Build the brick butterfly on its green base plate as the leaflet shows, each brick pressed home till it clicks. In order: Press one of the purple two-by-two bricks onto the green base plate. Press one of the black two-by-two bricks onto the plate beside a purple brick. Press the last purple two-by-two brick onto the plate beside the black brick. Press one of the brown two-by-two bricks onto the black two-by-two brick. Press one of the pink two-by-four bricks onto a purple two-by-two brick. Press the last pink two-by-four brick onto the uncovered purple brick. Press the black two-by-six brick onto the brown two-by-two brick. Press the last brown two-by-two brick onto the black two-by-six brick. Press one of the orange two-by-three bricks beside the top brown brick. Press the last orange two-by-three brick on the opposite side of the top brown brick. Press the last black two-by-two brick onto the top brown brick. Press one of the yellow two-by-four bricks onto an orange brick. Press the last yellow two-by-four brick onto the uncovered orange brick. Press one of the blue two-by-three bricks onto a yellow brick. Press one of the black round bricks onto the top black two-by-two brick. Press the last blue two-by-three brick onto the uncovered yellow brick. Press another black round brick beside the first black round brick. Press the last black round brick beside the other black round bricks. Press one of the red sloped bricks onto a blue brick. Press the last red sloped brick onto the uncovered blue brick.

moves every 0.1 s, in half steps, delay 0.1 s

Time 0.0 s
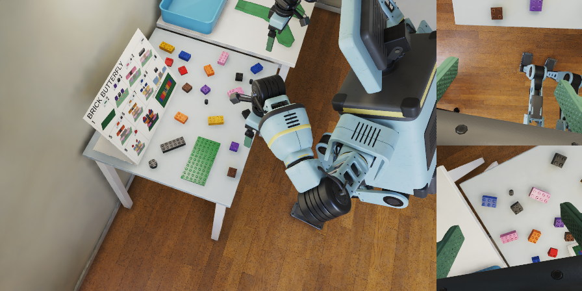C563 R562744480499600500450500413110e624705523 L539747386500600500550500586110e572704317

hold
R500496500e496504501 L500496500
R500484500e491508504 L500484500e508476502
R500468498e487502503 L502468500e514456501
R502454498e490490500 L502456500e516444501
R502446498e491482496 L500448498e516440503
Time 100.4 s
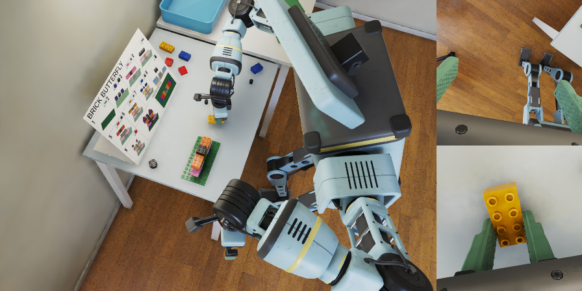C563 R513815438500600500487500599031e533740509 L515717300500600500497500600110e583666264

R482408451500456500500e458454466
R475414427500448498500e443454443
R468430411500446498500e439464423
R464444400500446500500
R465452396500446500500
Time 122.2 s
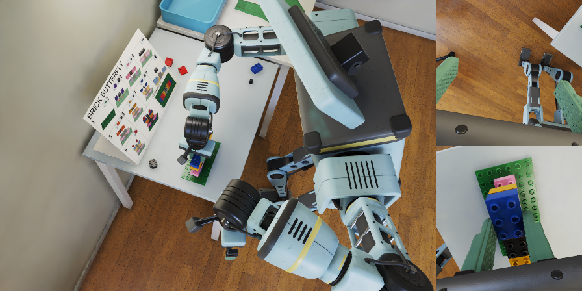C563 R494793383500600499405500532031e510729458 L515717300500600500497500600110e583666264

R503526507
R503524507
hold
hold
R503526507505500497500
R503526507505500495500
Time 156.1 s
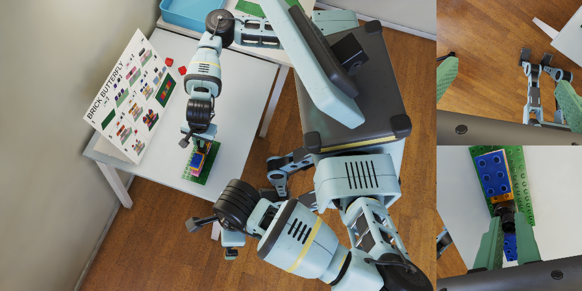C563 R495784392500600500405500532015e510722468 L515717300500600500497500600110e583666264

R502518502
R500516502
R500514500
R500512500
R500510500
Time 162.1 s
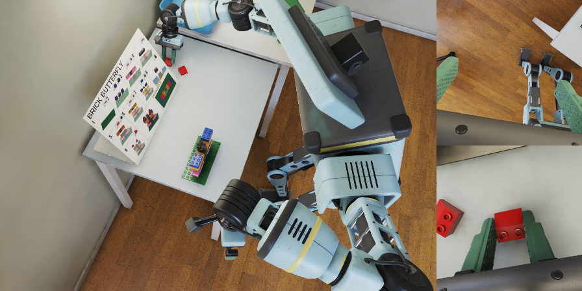C563 R457818511490594467404500529031e532741507 L515717300500600500497500600110e583666264

R514448491
R530452476
R543464462
R549468453
R556464441e554466544
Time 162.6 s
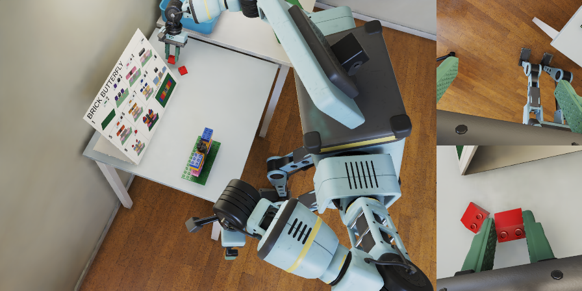C563 R463808506490594468404500529031e542734519 L515717300500600500497500600110e583666264

R563462426498502500500e555466541
R568460413e550472533
R568460404
R565462400
R559464398
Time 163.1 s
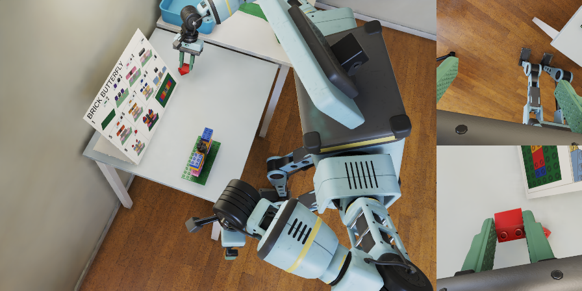C563 R478799488489594468405500531031e556726529 L515717300500600500497500600110e583666264

R554464395
R548464392
R543466389500502500500e468494485
R537468387e454494476
R531468386e440496464
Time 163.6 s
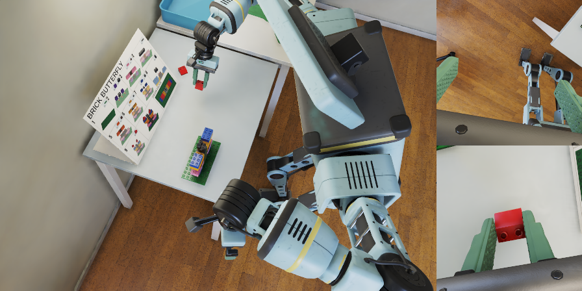C563 R495788457489594468405500531031e554725528 L515717300500600500497500600110e583666264

R527470385
R521474384
R516476381498502500500
R508480379e418500417
R499488381e420498407
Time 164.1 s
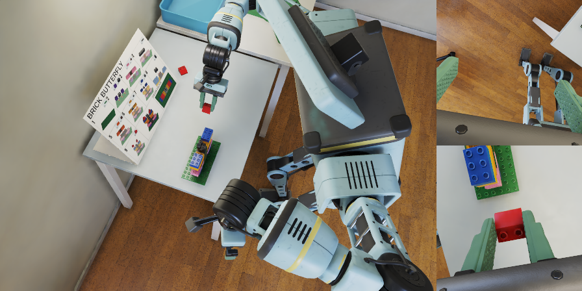C563 R502780425489594468405500532031e535725514 L515717300500600499497501600110e583666264

R497510409e443508424
R498536451
R498534481
R499518496
R500504500
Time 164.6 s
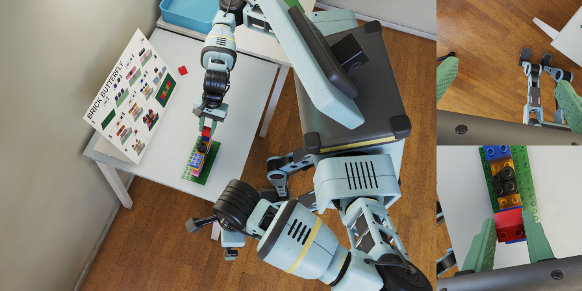C563 R501784405489594468405500532031e522728498 L515717300500600500497500600110e583666264

hold
hold
R500504502
R500508502
R500510500
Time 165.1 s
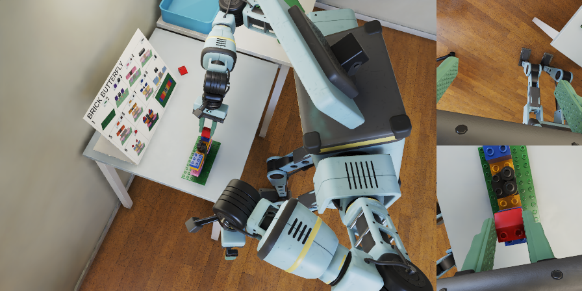C563 R501785405489594467405500532031e522728498 L515717300500600500497500600110e583666264

R498510500
R500510500
R500510500
R500512500
R500518500
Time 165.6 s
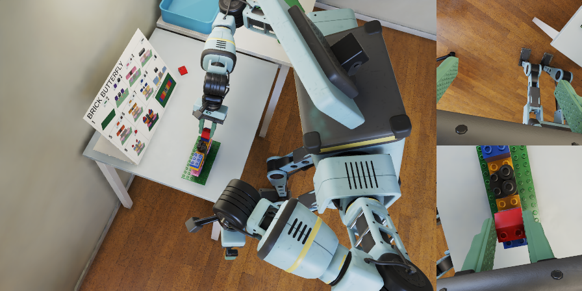C563 R501787405489594467405500532031e522730498 L515717300500600500497500600110e583666264

R502522500
R502524502502500498500
hold
R502526502
hold
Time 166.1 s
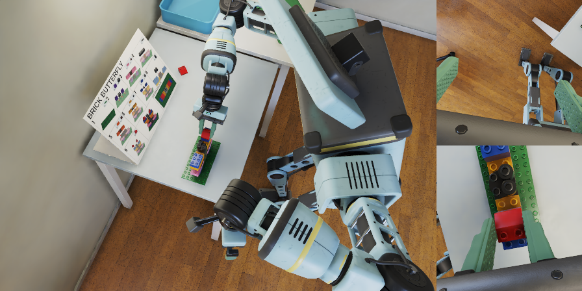C563 R501788405489594467405500532031e522730498 L515717300500600500497500600110e583666264

hold
R502514500
R500506500
R500504500
R500502500500500500516
R502502500500500500500
hold
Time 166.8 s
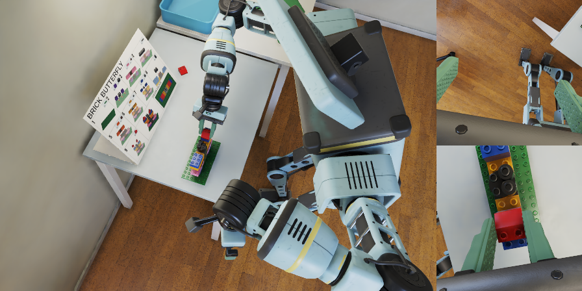C563 R501788405489594467405500532032e522730498 L515717300500600500497500600110e583666264

hold
R498496500
R497476503
R495456513500504500500
R486468544500526500500e519474535
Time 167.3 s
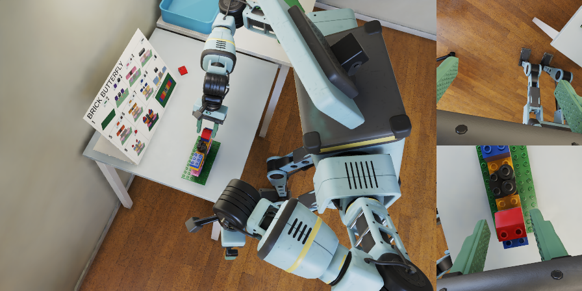C563 R501786405489594467405500532047e522729498 L515717300500600500497500600110e584666264

R475492578500552500503
R469510594500562500500
R469516596500564500500
R469520596502564500500
R469522594502564500500e542500542
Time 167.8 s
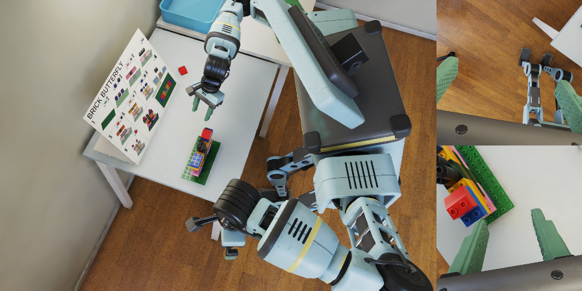C563 R495784425476594475428500569050e532727511 L515717300500600500497500600110e583666264

R469524594500564500500
R471524596500564500500
R473526596502564500500
R473526594502564500500
R473526594500562500500
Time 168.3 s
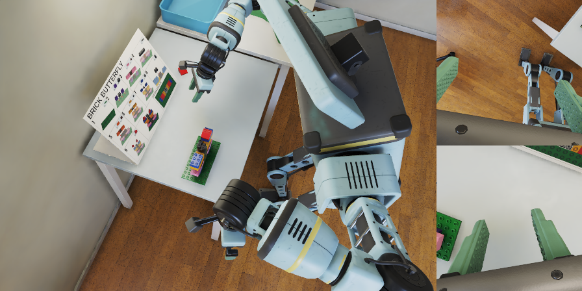C563 R486790451466594493481500598050e543728521 L515717300500600500497500600110e583666264

R473528594500562500500e520500512
R475530595502564500500e512500509
R476530593502564500500e509504506
R478532591500564500500
R476532591500564500500
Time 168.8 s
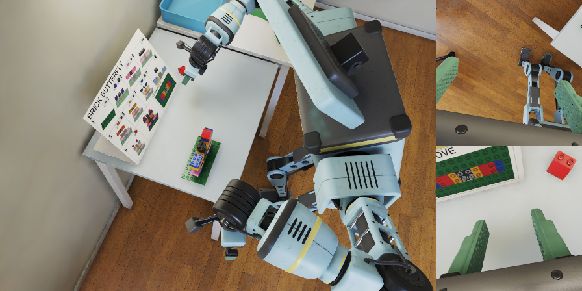C563 R479798477469594514540500592050e548730524 L515717300500600500497500600110e583666264

R478538589502564500500
R482540582502560500500
R487540561502550500500
R492536537500538500500
R497522516500520500500
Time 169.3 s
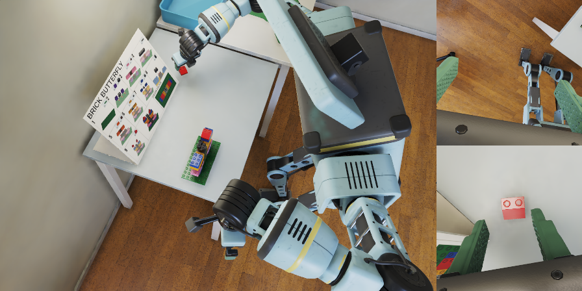C563 R474808499481594528583500556050e547734522 L515717300500600500497500600110e583666264

hold
hold
hold
R500508500
R500516500
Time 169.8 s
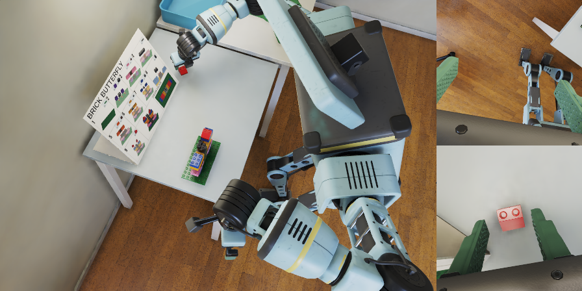C563 R474811501484594530588500548050e546735521 L515717300500600500497500600110e584666264

R500526498
R500530498e493506492
R500528500
R500520500500500500468
R502512500
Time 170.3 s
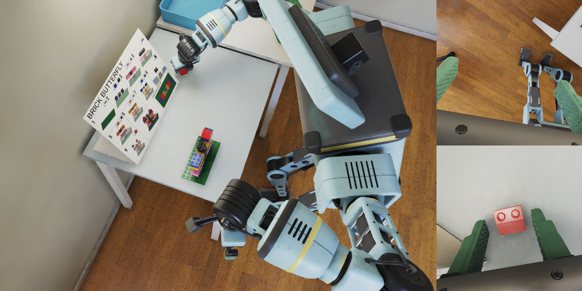C563 R473817501484594530588500548050e545737520 L515717300500600500497500600110e584665264

hold
hold
R500496500
R501474494500498500500
R502450482500494500500
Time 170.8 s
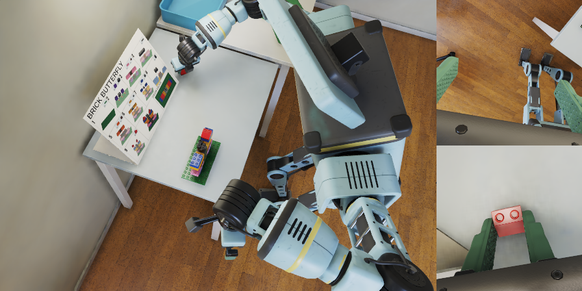C563 R474818501484594530588500548031e545738520 L515717300500600500497500600110e583665264

R505440448500472500500
R511442410500448500500
R514446390500436500500
R514452386500436500500e483482492
R514456386498436500500
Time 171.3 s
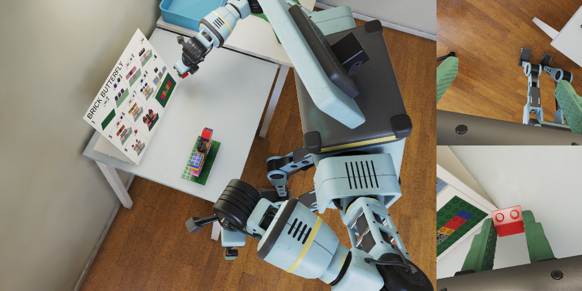C563 R476804483474594523567500574031e545733521 L515717300500600500497500600110e583665264

R515458385498436498500
R517460383498436498500
R517460383500436500500e463488472
R517462383500436500500e460486467
R518464381498436500500e458488460
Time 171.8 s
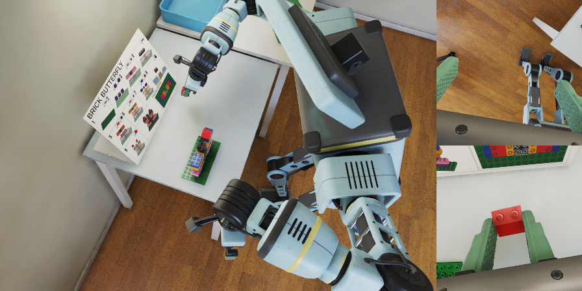C563 R481792452466594505512499599031e537730516 L515717300500600500497500600110e583666264

R520466381498436500500e455490453
R522468382498436500500e454490447
R522466380498434500500e454488441
R522468380500434500500e453488433
R522474382500436500500e455492427
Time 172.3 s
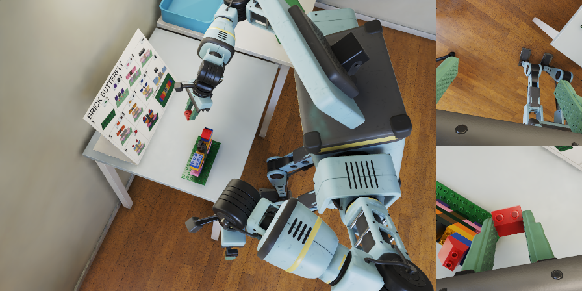C563 R486782419470594484452500588031e524727502 L515717300500600500497500600110e584665264

R522476380498436500500e458492421
R524488380498436500500e461496416
R522500388500440500500
R516526426500454500500
R510544465498470500500
